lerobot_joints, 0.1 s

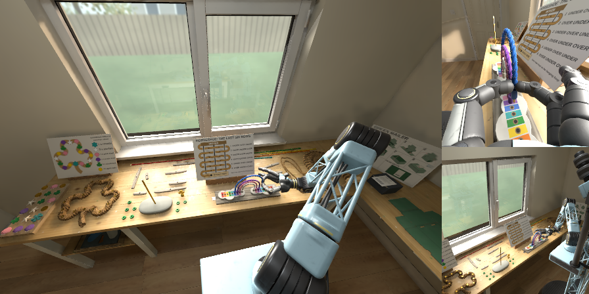R joints 54 62 7 107 56 84 -76, 546 -184 106, 31 94 -13, 95 -32 0, 1, tips 0 -15 158, 30 95 176, 0 9 160, -30 98 175. Torso joints 504. Base. Camera 24 187 905, 75 -14 -65, -19 -98 0
{"j1.pos": 54.1, "j2.pos": 61.9, "j3.pos": 7.3, "j4.pos": 106.5, "j5.pos": 55.5, "j6.pos": 83.6, "j7.pos": -76.4, "grip.pos": 1, "thumb_x.pos": 0.0, "thumb_y.pos": -15.2, "thumb_z.pos": 158.3, "index_x.pos": 30.3, "index_y.pos": 95.0, "index_z.pos": 176.4, "middle_x.pos": 0.0, "middle_y.pos": 9.4, "middle_z.pos": 160.3, "ring_x.pos": -30.3, "ring_y.pos": 97.7, "ring_z.pos": 175.1, "t1.pos": 504.1, "forward.pos": 0.0, "left.pos": 0.0, "turn_left.pos": 0.0}

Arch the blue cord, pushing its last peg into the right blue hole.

{"j1.pos": 55.1, "j2.pos": 64.5, "j3.pos": 8.1, "j4.pos": 105.4, "j5.pos": 55.8, "j6.pos": 85.6, "j7.pos": -77.2, "grip.pos": 0, "thumb_x.pos": 0.0, "thumb_y.pos": -0.2, "thumb_z.pos": 148.3, "index_x.pos": 30.3, "index_y.pos": 94.5, "index_z.pos": 176.6, "middle_x.pos": 0.0, "middle_y.pos": -14.6, "middle_z.pos": 144.3, "ring_x.pos": -30.3, "ring_y.pos": 93.7, "ring_z.pos": 176.1, "t1.pos": 504.4, "forward.pos": 0.0, "left.pos": 0.0, "turn_left.pos": 0.0}
